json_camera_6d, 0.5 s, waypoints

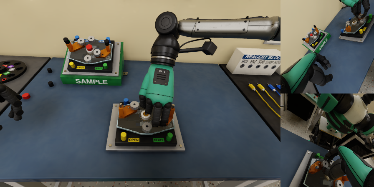R 51 63 376, -6 75 66, -19 64 -75, 19, tips 14 30 124, 24 65 125, 6 63 125, -10 41 57, -21 40 52. L -302 59 308, -6 73 68, -41 61 -68, 21, tips 15 -28 125, 24 -65 126, 6 -64 126, -10 -40 66, -22 -39 60. Base. Head -16 32. Camera 380, 6 -73 -69
{"right": {"position": [0.051, 0.063, 0.376], "rotation": [0.981, 0.163, -0.103, -0.185, 0.640, -0.746], "gripper": 0.019, "thumb": [0.014, 0.030, 0.124], "index": [0.024, 0.065, 0.125], "middle": [0.006, 0.063, 0.125], "ring": [-0.010, 0.041, 0.057], "little": [-0.021, 0.040, 0.052]}, "left": {"position": [-0.302, 0.059, 0.308], "rotation": [0.910, 0.319, -0.266, -0.412, 0.606, -0.681], "gripper": 0.021, "thumb": [0.015, -0.028, 0.125], "index": [0.024, -0.065, 0.126], "middle": [0.006, -0.064, 0.126], "ring": [-0.010, -0.040, 0.066], "little": [-0.022, -0.039, 0.060]}, "base": [0.000, 0.000, 0.000], "head": [-0.273, 0.558]}

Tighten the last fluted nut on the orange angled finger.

{"right": {"position": [0.052, 0.064, 0.375], "rotation": [0.960, -0.148, 0.239, 0.276, 0.650, -0.708], "gripper": 0.023, "thumb": [0.014, 0.028, 0.124], "index": [0.024, 0.067, 0.125], "middle": [0.006, 0.066, 0.125], "ring": [-0.009, 0.041, 0.058], "little": [-0.021, 0.040, 0.053]}, "left": {"position": [-0.301, 0.059, 0.307], "rotation": [0.909, 0.320, -0.266, -0.412, 0.606, -0.681], "gripper": 0.021, "thumb": [0.015, -0.028, 0.125], "index": [0.024, -0.065, 0.126], "middle": [0.006, -0.065, 0.126], "ring": [-0.010, -0.040, 0.066], "little": [-0.021, -0.039, 0.060]}, "base": [0.000, 0.000, 0.000], "head": [-0.275, 0.556]}
